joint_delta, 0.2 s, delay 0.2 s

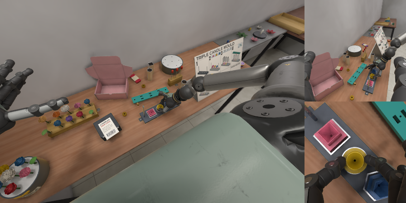R joints 46 76 -88 111 -22 -11 146, 458 -299 833, 39 37 -84, 77 -64 8, 28, tips 0 -24 145, 23 80 144, 0 22 147, -23 80 144. L joints 8 48 16 144 -54 11 167, 433 106 1291, 42 -91 -8, -91 -41 -9, 126, tips 0 76 145, 23 -101 130, 0 -74 147, -23 -101 130. Torso joints 820. Base. Head -30 56. Camera 116 -36 1533, 48 -27 -83, -50 -87 0

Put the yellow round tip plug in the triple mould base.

R513486469479519505495485t500507498i500500500m500486495r500500500 L500499498499500500498500t500500500i500498498r500498498 B500500500
